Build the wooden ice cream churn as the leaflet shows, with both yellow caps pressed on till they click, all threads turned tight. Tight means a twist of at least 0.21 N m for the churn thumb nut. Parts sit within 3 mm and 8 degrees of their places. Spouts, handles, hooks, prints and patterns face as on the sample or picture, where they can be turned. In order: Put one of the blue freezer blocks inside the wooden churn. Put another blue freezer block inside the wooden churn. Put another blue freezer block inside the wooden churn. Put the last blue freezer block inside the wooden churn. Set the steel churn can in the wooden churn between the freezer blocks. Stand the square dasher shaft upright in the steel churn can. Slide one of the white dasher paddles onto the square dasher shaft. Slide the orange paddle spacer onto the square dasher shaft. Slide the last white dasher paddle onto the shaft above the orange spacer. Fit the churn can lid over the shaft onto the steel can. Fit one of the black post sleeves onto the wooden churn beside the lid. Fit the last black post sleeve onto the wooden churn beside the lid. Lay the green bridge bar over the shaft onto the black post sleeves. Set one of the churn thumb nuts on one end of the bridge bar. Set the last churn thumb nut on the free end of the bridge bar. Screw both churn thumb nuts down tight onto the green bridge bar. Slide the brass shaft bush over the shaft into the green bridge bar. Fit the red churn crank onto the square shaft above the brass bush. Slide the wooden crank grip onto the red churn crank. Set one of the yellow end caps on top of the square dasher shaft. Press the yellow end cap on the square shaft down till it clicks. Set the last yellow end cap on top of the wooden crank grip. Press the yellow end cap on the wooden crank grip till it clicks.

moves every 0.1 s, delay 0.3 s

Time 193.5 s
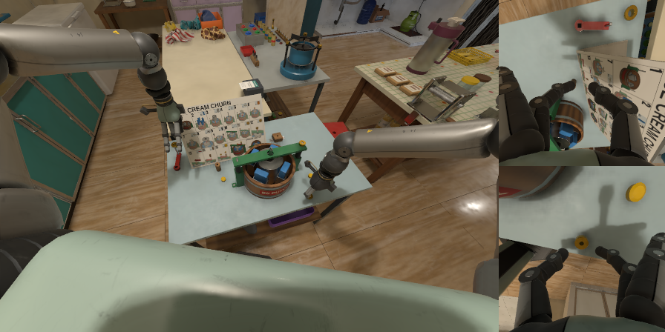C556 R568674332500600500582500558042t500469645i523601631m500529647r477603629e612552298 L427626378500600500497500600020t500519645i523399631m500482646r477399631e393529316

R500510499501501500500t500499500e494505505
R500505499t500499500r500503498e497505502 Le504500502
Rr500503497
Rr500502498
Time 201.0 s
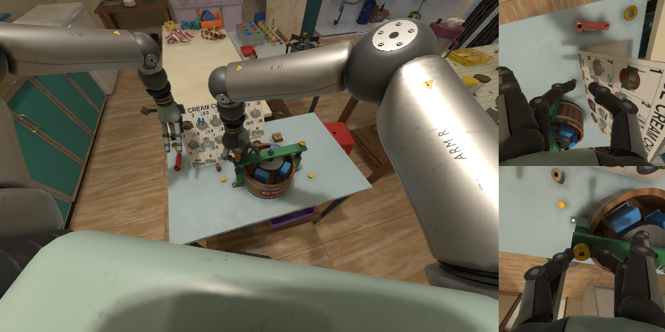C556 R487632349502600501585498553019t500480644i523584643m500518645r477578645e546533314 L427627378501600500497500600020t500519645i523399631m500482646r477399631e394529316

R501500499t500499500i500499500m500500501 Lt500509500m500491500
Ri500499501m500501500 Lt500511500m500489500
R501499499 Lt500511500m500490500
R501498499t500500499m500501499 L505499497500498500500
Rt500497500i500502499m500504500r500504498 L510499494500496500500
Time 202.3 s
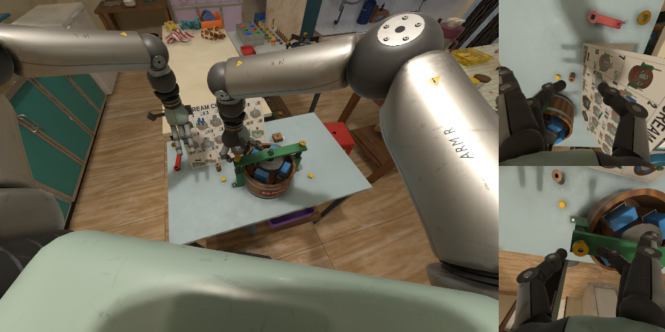C556 R488629349502600501585498553047t500467645i523593637m500531647r477595635e547530313 L435627373500600500472500596050t500535645i523399631m500467646r477399631e395530317

R551493514499493500500r500504496 L514499493500482500500
R551498515500493500500 L513498493500482500500e505500503
R552500514500493500500 L513499492500482500500
R552500513500492500500 L513498492500482501500
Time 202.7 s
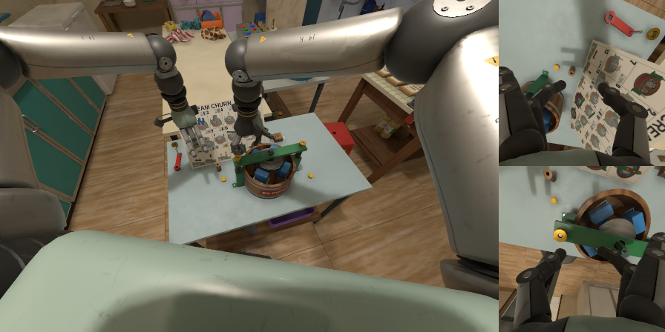C556 R500620353501600501581499558049t500466645i523601631m500532647r477599633e558524312 L441626371500600500447500585050t500535645i523399631m500467646r477399631e396531318

R552500514500492500500 L512499493500482501500
R551500515500493500500 L512499493500482500500
R550501514500494500500 L512499493500482500500
R548502513500494500500 L511499494500482500500
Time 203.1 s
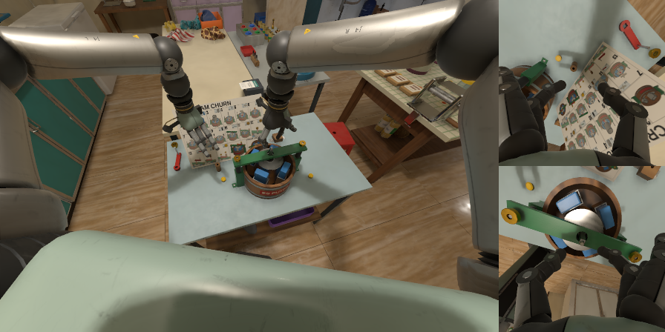C556 R522619360501600500574499567049t500466645i523602629m500532647r477599633e572521310 L446626368500600500426500567050t500535645i523399631m500467646r477399631e397531319

R541505511500495500500e511501497 L512498494500482500500e508496503
R533508509500497500500e502497498 L512499493500482500500e510491503
R520509505e498498500 L512498493500482500500e509495503
R510509501e498503502 L511499493500482500500e507501504
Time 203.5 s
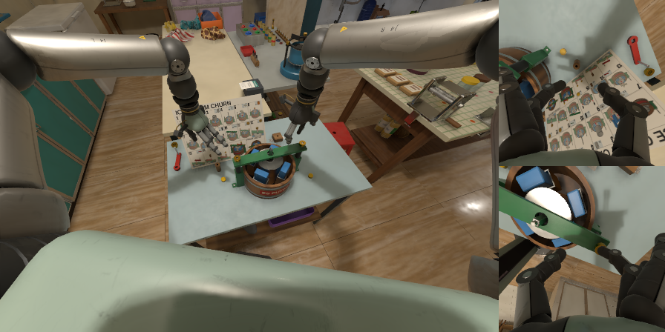C556 R544620367500600500567500574049t500466645i523602629m500532647r477599633e582521307 L451626366500600500410500544050t500535645i523399631m500467646r477399631e398533320

R503506499 L511499493500483500500e506503504
R501502499 L511499493500482500500e508504505
L511499494500482500500e509502505
L512499494500482500500e510497504
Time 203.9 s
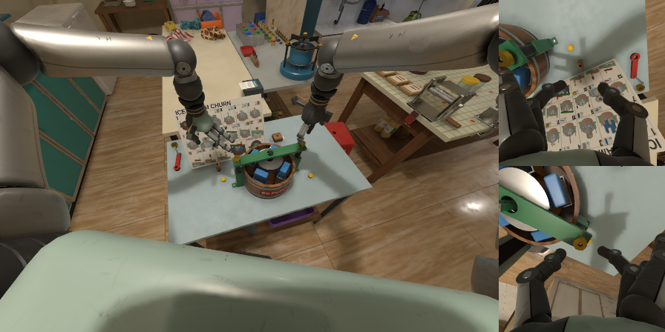C556 R553625370500600499565501576049t500466645i523602629m500532647r477599633e583520307 L456626363500600500402500518050t500535645i523399631m500467646r477399631e401531321

L512499493500482500500e510494503
L512498493500482500500e511497504
L512498493500482500500e508501504
L512499493500482500500e509503505
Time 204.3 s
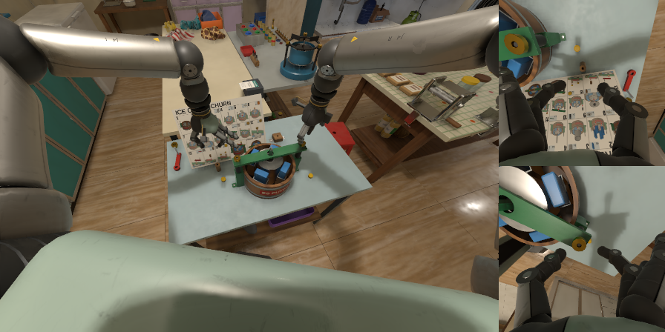C556 R554625370500600500565500576049t500466645i523602629m500532647r477599633e584521307 L461626361500600500400500491050t500535645i523399631m500467646r477399631e404530322

L513499493500482500500
L513499492500482500500
L513499492500482500500e511499504
L514499492500482501500e514492503
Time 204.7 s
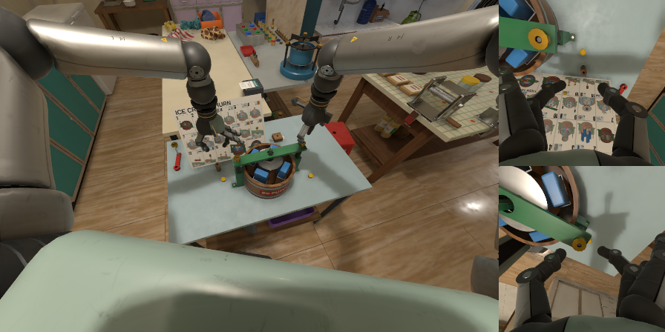C556 R554625370500600500565500576049t500466645i523602629m500532647r477599633e584521307 L466626358500600500407500464050t500535645i523399631m500467646r477399631e407530324

L514499492500482501500e515495504
L515498492500482500500e511500504
L515499491500483500500
L515499491500484500500
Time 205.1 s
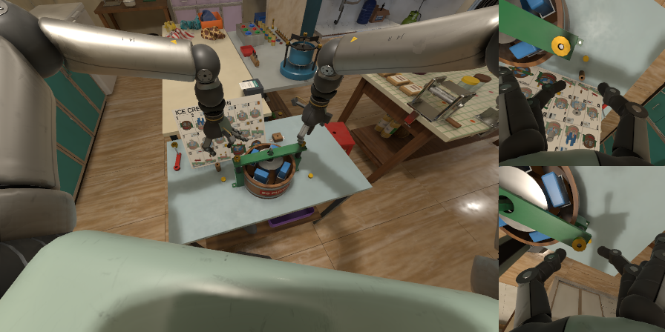C556 R554625370500600500565500576049t500466645i523602629m500532647r477599633e584521307 L472626355500600500421500439050t500535645i523399631m500467646r477399631e411529325

L515499492500485500500
L514499493500488500500
L512499493500493500500
L511499493
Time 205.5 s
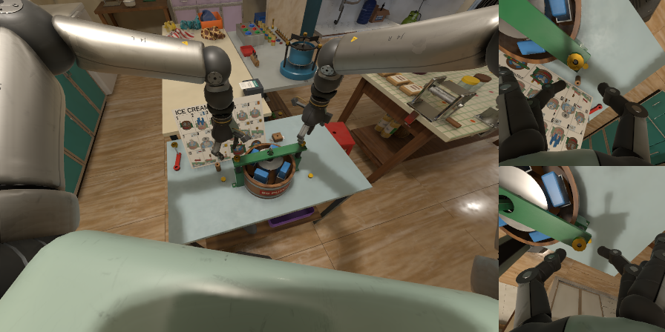C556 R554625370500600500565500576049t500466645i523602629m500532647r477599633e583521307 L478625352499600500439499421050t500535645i523399631m500467646r477399631e415529327

L507499495
hold
hold
hold
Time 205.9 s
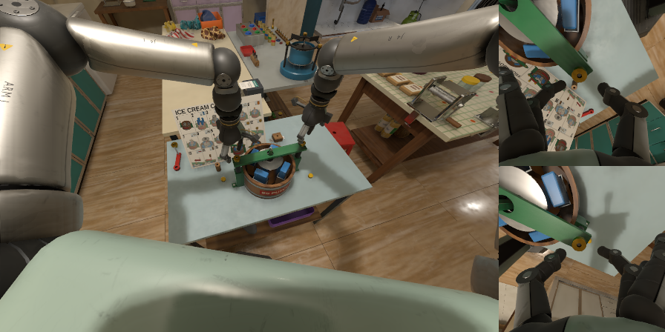C556 R554625370500600500565500576049t500466645i523602629m500532647r477599633e583521307 L484625350500600500449499414050t500535645i523399631m500467646r477399631e419530328

hold
hold
R499499499 L499499500
hold
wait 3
